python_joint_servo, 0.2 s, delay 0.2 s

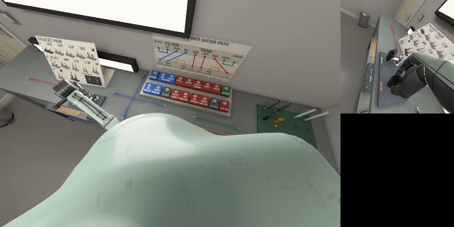R joints -35 31 91 -6 -84 8, 639 388 989, 2 0 -100, 90 43 1, 20, tips 17 30 149, 20 84 150, 8 54 83, -13 50 75. Torso joints 684. Base. Camera 86 -20 1641, 38 -14 -91, -34 -94 0
arm.servo_j([-0.613, 0.542, 1.581, -0.112, -1.472, 0.143])
arm.gripper.move(0.020)
arm.move_thumb(0.017, 0.030, 0.149)
arm.move_index(0.020, 0.084, 0.150)
arm.move_middle(0.008, 0.054, 0.083)
arm.move_ring(-0.013, 0.050, 0.075)
torso.move(0.684)
base.move(0.000, 0.000, 0.000)

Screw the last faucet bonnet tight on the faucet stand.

arm.servo_j([-0.613, 0.543, 1.581, -0.115, -1.474, 0.146])
arm.gripper.move(0.013)
arm.move_thumb(-0.001, 0.037, 0.149)
arm.move_index(0.039, 0.078, 0.150)
